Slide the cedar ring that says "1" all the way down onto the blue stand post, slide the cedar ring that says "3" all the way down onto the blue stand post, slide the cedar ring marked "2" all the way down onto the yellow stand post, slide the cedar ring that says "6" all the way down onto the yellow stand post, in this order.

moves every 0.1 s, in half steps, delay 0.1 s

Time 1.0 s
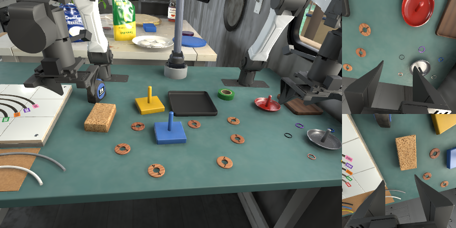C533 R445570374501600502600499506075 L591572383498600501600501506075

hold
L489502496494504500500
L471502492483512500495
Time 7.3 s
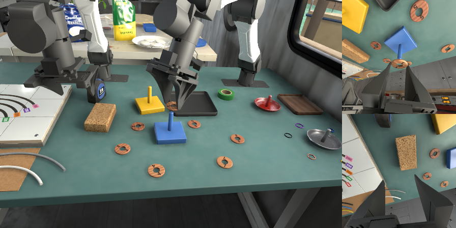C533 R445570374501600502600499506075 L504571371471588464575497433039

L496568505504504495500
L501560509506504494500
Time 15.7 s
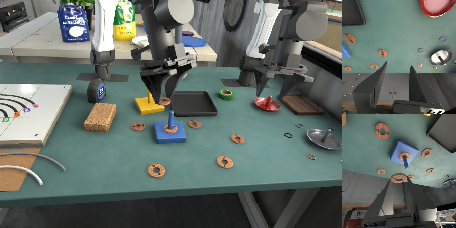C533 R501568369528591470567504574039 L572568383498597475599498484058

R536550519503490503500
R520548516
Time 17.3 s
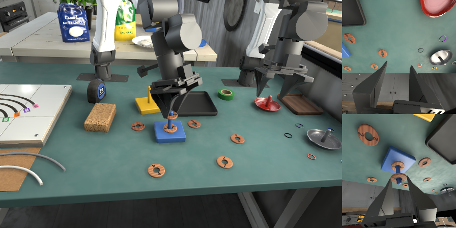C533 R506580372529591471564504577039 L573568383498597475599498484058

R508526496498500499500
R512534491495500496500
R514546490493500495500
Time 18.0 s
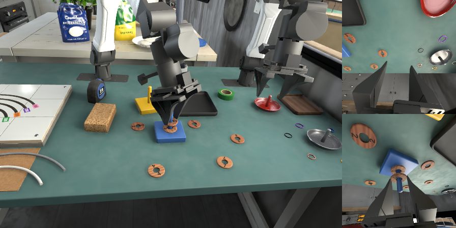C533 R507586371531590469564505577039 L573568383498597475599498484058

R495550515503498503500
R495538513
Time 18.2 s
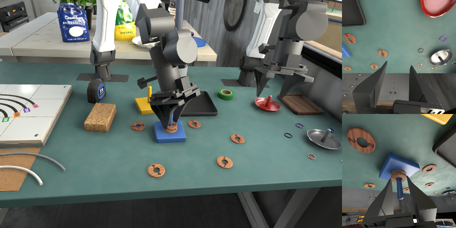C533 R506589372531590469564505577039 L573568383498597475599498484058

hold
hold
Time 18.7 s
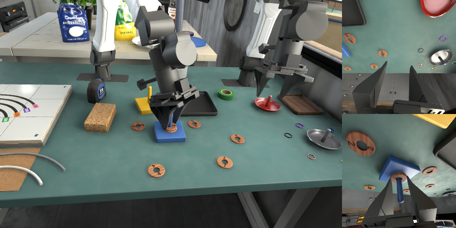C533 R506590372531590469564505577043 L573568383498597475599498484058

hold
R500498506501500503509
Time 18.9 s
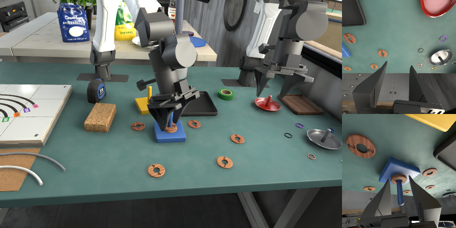C533 R506591373531590469564504577049 L573568383498597475599498484058

R498462506
R472438513505506504500
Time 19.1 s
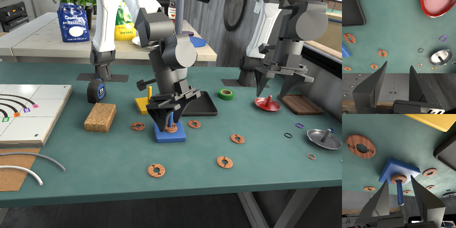C533 R506591372531590469564505577058 L573568383498597475599498484058

R431426527510514508500
R399426528509522510500
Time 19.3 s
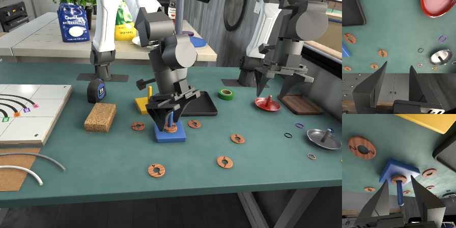C533 R505590373530591470564504577058 L573568383498597475599498484058

R374438526506528506500
R372466514502528505500
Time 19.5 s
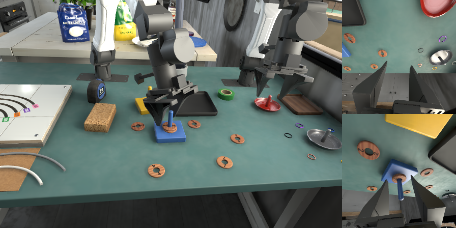C533 R501586375528592472565504576058 L573568383498597475599498484058

R390504512499522502500
R421540515502512505500
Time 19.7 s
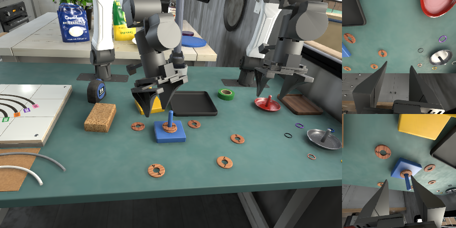C533 R493580375526591469571504571058 L573568383498597475599498484058

R449562518508506507500
R470558513508500507500
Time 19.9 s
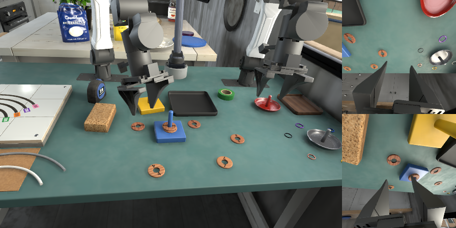C533 R485583377523593470574503567058 L573568383498597475599498484058

R484540503
hold
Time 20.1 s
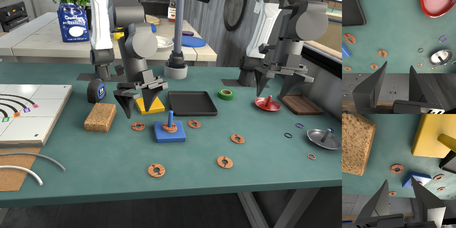C533 R482587379521594472575503567058 L573568383498597475599498484058

hold
hold
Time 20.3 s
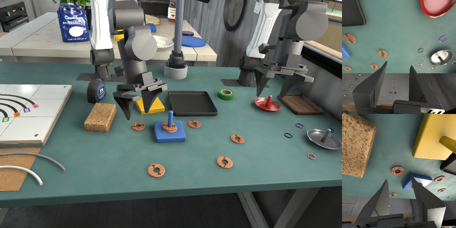C533 R482588379521594472574503567058 L573568383498597475599498484058

R501524485495500496500
R509530474489500490500
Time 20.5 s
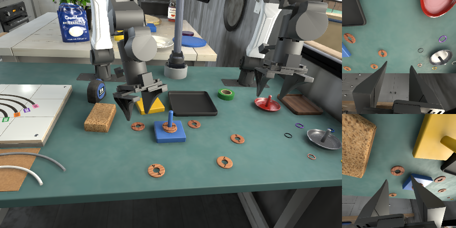C533 R482588378521594472574503567058 L573568383498597475599498484058

R512542472488500487500
R508550477488500487500
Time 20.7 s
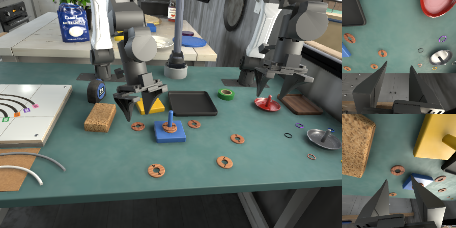C533 R483589378522593471574503567058 L573568383498597475599498484058

R505552487489500488500
R501552498
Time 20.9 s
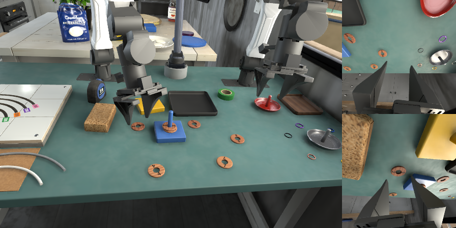C533 R483591376524592468575504566058 L573568383498597475599498484058

R495548509499500496500
R493540513503500497500
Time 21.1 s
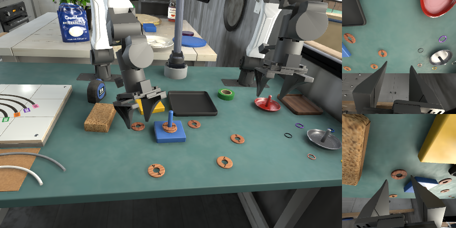C533 R483595376525591466575504566058 L573568383498597475599498484058

R492534512
R492534512504500499472
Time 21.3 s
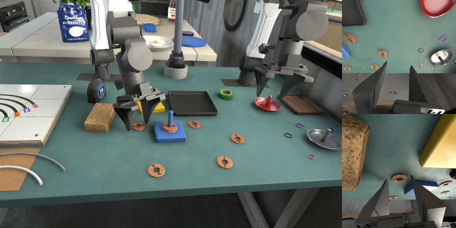C533 R483596377526590466575504566058 L573568383498597475599498484058

hold
hold
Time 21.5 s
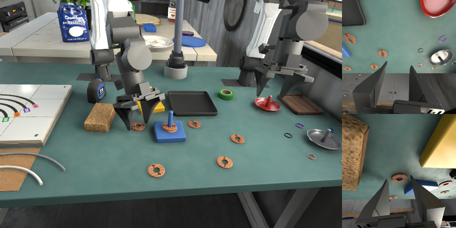C533 R483596377527590465575504566045 L573568383498597475599498484058

hold
hold
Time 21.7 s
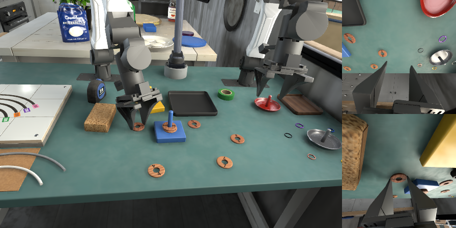C533 R483596376527589464575504566039 L573568383498597475599498484058

hold
R488508521511500504500
R485478524
R480436538515500505500
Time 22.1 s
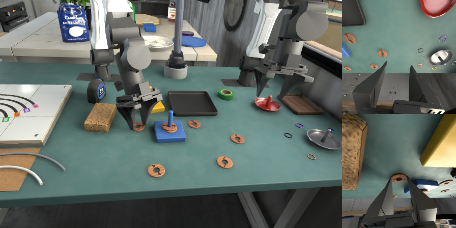C533 R483596376527589464575504566039 L573568383498597475599498484058

R478390552518500509500
R489348555511500504500
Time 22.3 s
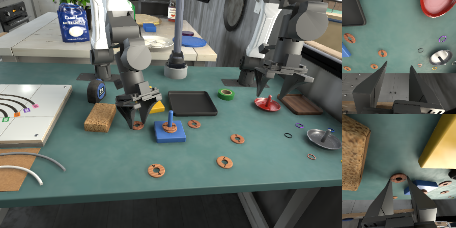C533 R482595379525591468575503566039 L573568383498597475599498484058

R504326556500500500500
R512350574496502499500
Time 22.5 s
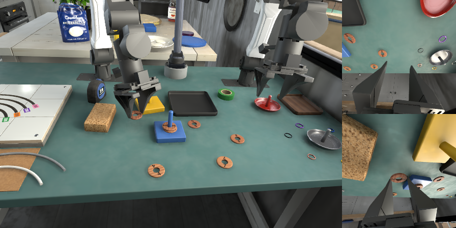C533 R481585380525592469575502566039 L573568383498597475599498484058

R517396603497502501500
R519446621501500504500
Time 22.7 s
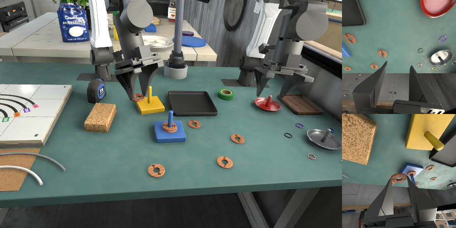C533 R483572383528589465574503567039 L573568383498597475599498484058

R523480621499500502500
R522506605496500499500
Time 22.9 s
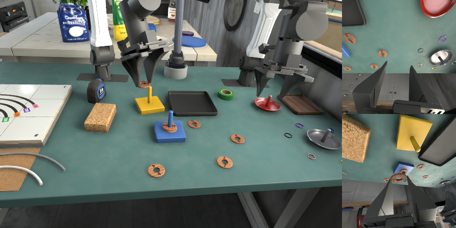C533 R487567391529589465573503569039 L573568383498597475599498484058

R521522586496502499500
R512528557496502499500
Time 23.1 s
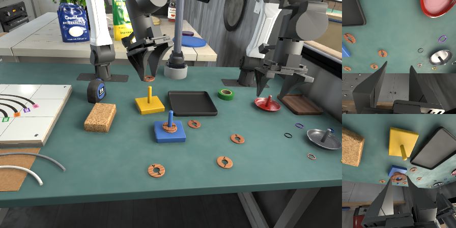C533 R489567400530589466571503571039 L573568383498597475599498484058

R506526532496504499500
R502518511496504499500
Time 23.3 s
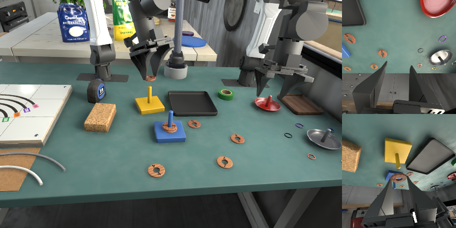C533 R489570405530589467570503571039 L573568383498597475599498484058

hold
hold
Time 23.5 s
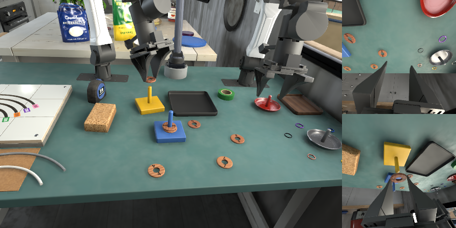C533 R489572406529590467571503571039 L573568383498597475599498484058

hold
R508504490491502495500
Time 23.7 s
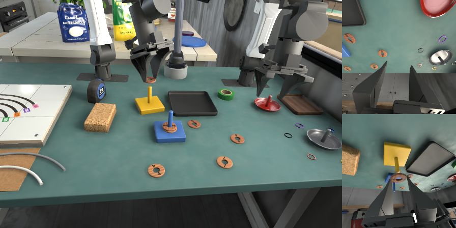C533 R489572406530589466571503571039 L573568383498597475599498484058

R512510483488504492500
R512520483486502491500
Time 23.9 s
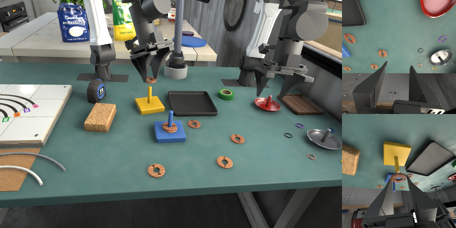C533 R489572405530589466571503570039 L573568383498597475599498484058

R509528486
R501534496493502495500
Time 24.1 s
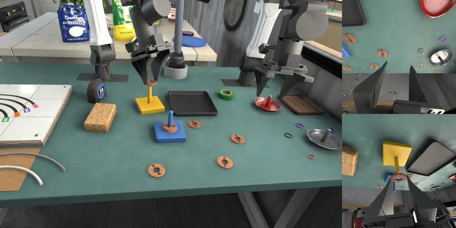C533 R490574405531588465571503570039 L573568383498597475599498484058

R495534502496502499500
R494524504
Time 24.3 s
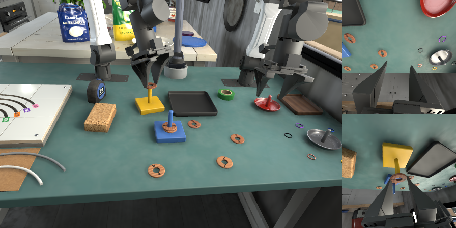C533 R490577405531588464571503570039 L573568383498597475599498484058

hold
R498504499496502499500
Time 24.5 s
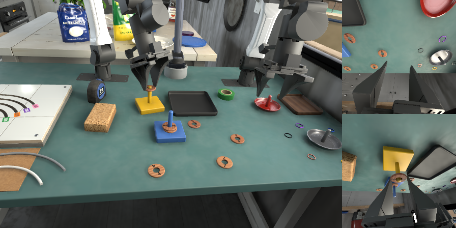C533 R489579405531588465571503570039 L573568383498597475599498484058

hold
R501500496
R508504490491502495500
R517510483487502489500
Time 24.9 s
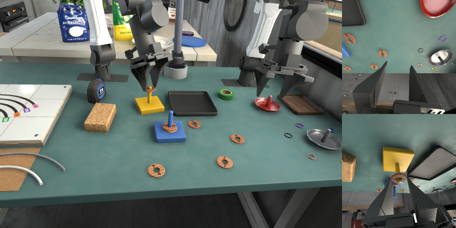C533 R489579405531588465571503570039 L573568383498597475599498484058

R519522481484502486500
R519534483484502486500
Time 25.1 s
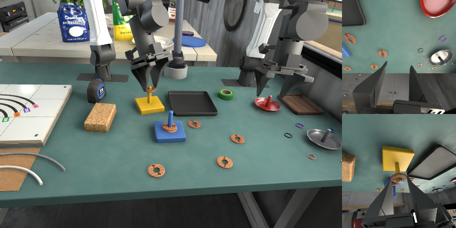C533 R490580405532588464571503570039 L573568383498597475599498484058

R513538488
R509538493
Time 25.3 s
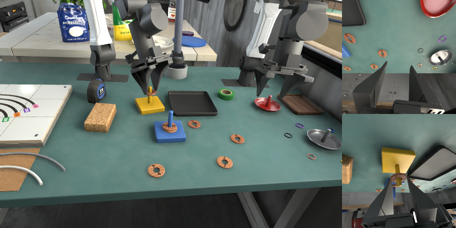C533 R490583405533587462571503570039 L573568383498597475599498484058

R500536500492502493500
R492532506496502499500
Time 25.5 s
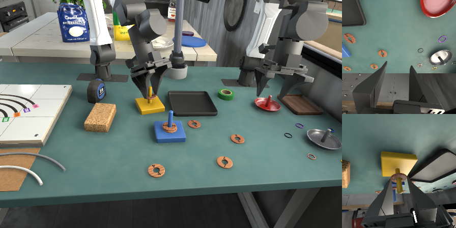C533 R490586405534585461571503570039 L573568383498597475599498484058

R491522507
hold
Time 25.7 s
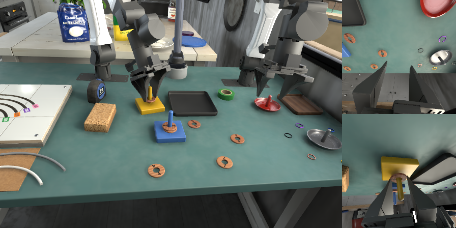C533 R490589405535585461571503570039 L573568383498597475599498484058

hold
hold
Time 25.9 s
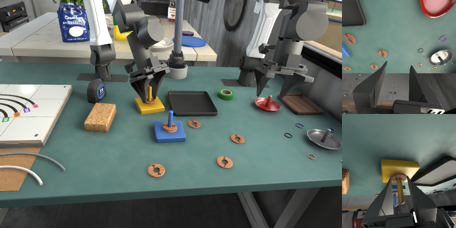C533 R489590405535585461571503570039 L573568383498597475599498484058

R497502501498502499510
hold
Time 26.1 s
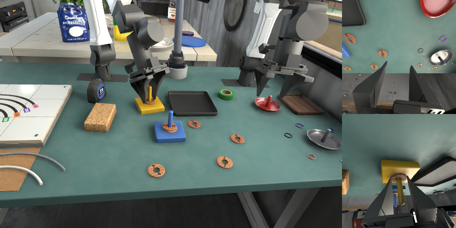C533 R489590406535585461571503570039 L573568383498597475599498484058

hold
hold
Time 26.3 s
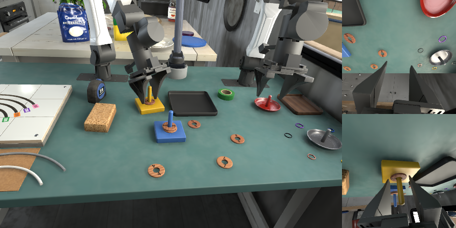C533 R489590406535585461571503570049 L573568383498597475599498484058

R495498502498502499509 L497494508499504502500
R485488514503504503500 L482510491494508504500
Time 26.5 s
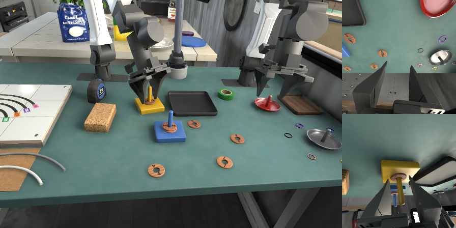C533 R489590406535585461571503570049 L573568383498597475599498484058

R471470528507506509500 L460526469488514504500
R451438544514508514500 L430546439478524509500
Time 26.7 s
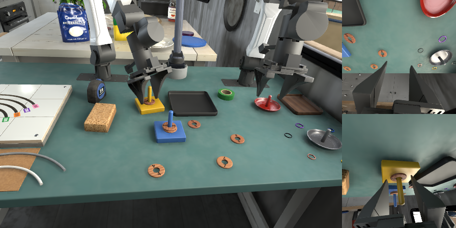C533 R489590406535585461571503570058 L572568383498597475599498484058

R434404549517510517500 L405564414467532510500
R429378528513512511500 L391578411467538510500
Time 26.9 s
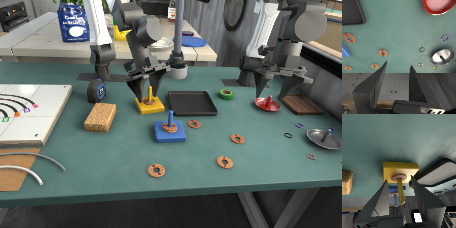C533 R487589408533587463572503570058 L570569381497596473598498482058

R427376504509514505500 L394590420471536509500
R424410486513524507500 L413590440481526506500
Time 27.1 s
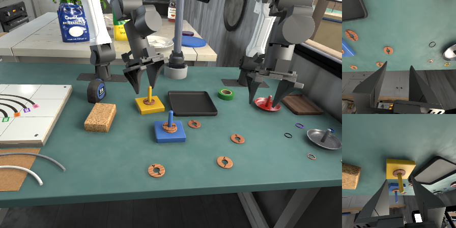C533 R484581410531588464573503569058 L564573376493594466597498474058

R429450479520532509500 L434582458490514503500
R435478475526534511500 L459572479498506499500
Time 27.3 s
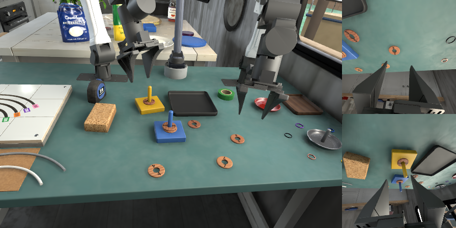C533 R480571407529587461577503564058 L557579372489592463594498467058

R439492468528536510500 L479564499506504496500
R435496456527536507500 L492550510
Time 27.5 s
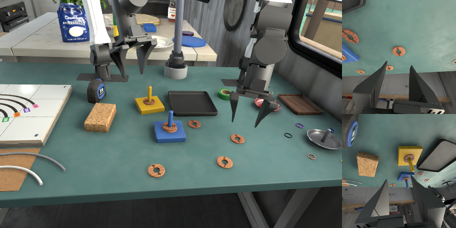C533 R475569405524589462582502557058 L553583370487592462594498465058

R430494446523538506500
R422494439521538505500
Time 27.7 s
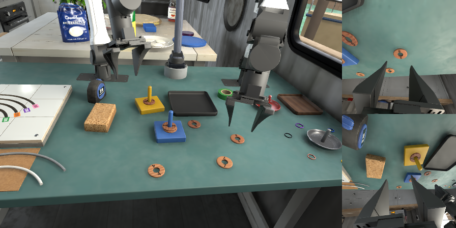C533 R470569401518592465587502550058 L553586370488592463593498464058

R417496435521536505500 L496522505
R409500434523538508500
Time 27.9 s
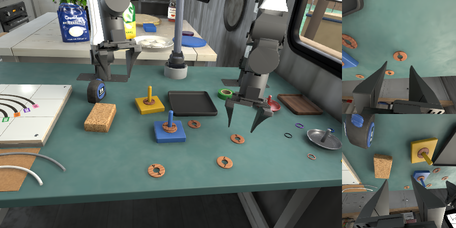C533 R465569397513594468592501540058 L553587371488592464593498464058

R404500435522538510500
R406500435521538512500
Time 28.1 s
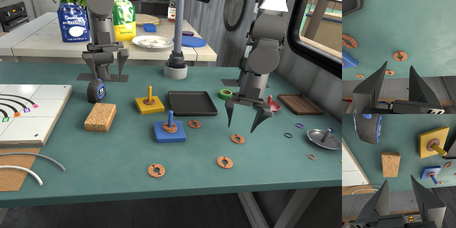C533 R458568391508595471595501530058 L553587370488592463593498464058

R410498437518536510500
R426496440512530508500
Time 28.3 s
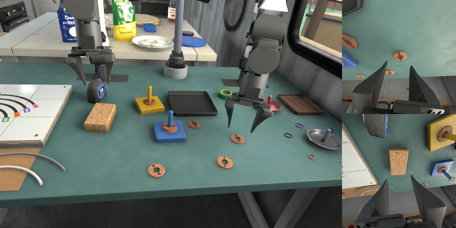C533 R452569386504597475598501521058 L553587370488592463593498464058

R444496448506524506500
R465496467
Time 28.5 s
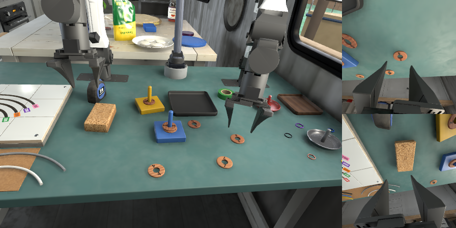C533 R446569381501597477599502513058 L553587370488592463593498464058

R481496483503510503500 L498520506
hold
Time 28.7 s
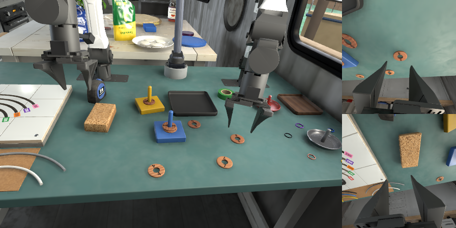C533 R443568377499597478600503509058 L553587370488592463593498464058

hold
L494526492496498499500
